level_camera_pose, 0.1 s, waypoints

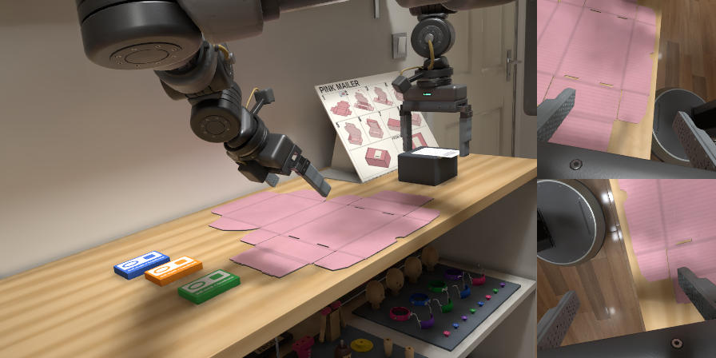R 306 222 981, 0 100 0, -68 0 73, 110. L 25 227 828, 52 71 48, 68 0 -73, 110. Base. Camera 384, -2 25 97, 100 9 0
R577555495500600500432500573110 L506557457552571548568500427110 B500500500

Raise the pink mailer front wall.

R577555495500600500431500573110 L506557457551571549569500427110 B501500499
